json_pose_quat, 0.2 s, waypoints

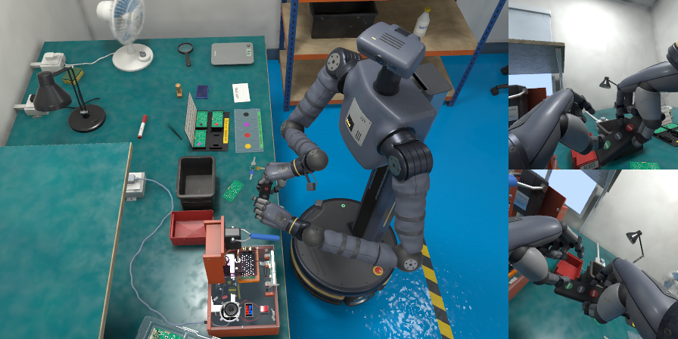R 444 18 220, 38 -5 -92, 87 -33 37, 20, tips 14 23 124, 14 69 125, 6 45 63, -10 43 56, -22 41 51. L 482 69 236, 28 -82 -50, -67 20 -71, 27, tips 15 -18 125, 15 -76 125, 6 -44 74, -10 -41 66, -22 -40 60. Base. Camera 758 838 1542, -19 -56 -81, -95 32 0
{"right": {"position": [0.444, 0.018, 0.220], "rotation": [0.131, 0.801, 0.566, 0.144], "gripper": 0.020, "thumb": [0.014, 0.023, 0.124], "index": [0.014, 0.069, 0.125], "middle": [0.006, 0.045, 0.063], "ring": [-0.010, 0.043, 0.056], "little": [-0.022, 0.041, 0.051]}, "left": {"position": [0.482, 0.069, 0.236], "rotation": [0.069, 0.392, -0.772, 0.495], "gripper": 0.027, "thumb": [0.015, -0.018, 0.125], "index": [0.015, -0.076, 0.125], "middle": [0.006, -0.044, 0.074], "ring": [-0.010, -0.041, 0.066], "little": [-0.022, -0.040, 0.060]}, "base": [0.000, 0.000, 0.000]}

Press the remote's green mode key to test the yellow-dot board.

{"right": {"position": [0.444, 0.018, 0.219], "gripper": 0.004, "thumb": [0.017, 0.047, 0.117], "index": [0.019, 0.043, 0.117], "ring": [-0.010, 0.042, 0.056]}, "left": {"position": [0.484, 0.062, 0.224], "gripper": 0.026, "thumb": [0.015, -0.017, 0.125], "index": [0.015, -0.075, 0.125]}, "base": [0.000, 0.000, 0.001]}
